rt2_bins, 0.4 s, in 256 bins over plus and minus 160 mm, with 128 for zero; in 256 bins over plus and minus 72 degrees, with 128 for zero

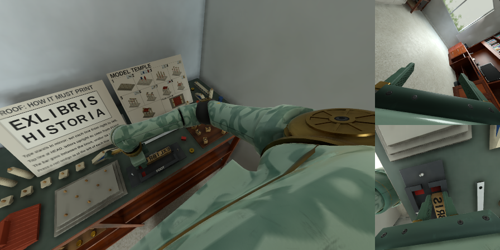R 424 -25 830, -1 0 -100, 99 -10 -1, 27. L -33 377 626, -91 34 -25, 10 75 65, 110. Base. Head -38 51. Camera 121 -46 1382, 49 -39 -78, -62 -79 0

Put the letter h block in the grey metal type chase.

0 128 128 131 128 128 128 163 128 128 128 128 128 128 0 128 128 128 128 128
